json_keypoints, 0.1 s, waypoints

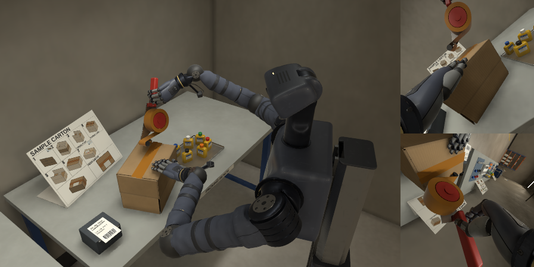R 688 -378 421, 92 -19 -35, 8 95 -30, 0, tips 40 43 121, 20 65 128, 4 49 122, -12 52 119, -27 56 109. L 534 -176 147, 38 -20 -90, -81 40 -43, 26, tips 56 -104 74, 27 -140 101, 5 -149 107, -17 -143 99, -39 -123 85. Base. Camera 44 827 1088, 28 -79 -54, -95 -32 -2
{"right": {"points": [577.7, -356.1, 463.5, 687.0, -387.8, 424.1, 688.5, -368.8, 418.1], "thumb": [39.8, 42.7, 120.8], "index": [20.0, 64.6, 128.0], "middle": [3.9, 48.6, 122.4], "ring": [-11.9, 52.4, 119.5], "little": [-27.4, 55.7, 108.5]}, "left": {"points": [488.6, -153.0, 255.4, 515.6, -167.2, 137.1, 552.6, -185.7, 156.6], "thumb": [55.7, -103.5, 74.2], "index": [26.6, -139.6, 100.8], "middle": [5.2, -148.9, 107.2], "ring": [-17.3, -143.1, 98.6], "little": [-39.3, -122.9, 84.9]}, "base": [0.0, 0.0, 0.000]}

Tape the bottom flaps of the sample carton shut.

{"right": {"points": [583.2, -336.1, 468.5, 688.8, -375.7, 426.2, 691.6, -356.1, 419.9], "thumb": [23.9, 74.1, 104.0], "index": [19.8, 33.2, 115.1], "middle": [5.0, 42.6, 119.4], "ring": [-12.4, 53.5, 120.0], "little": [-27.5, 55.6, 108.6]}, "left": {"points": [484.9, -151.2, 256.4, 511.0, -164.9, 137.8, 549.0, -183.9, 157.6], "thumb": [56.0, -103.4, 74.5], "index": [26.6, -142.5, 97.8], "middle": [5.5, -148.8, 107.3], "ring": [-18.0, -144.3, 97.2], "little": [-39.3, -122.8, 85.0]}, "base": [0.0, 0.0, 0.001]}
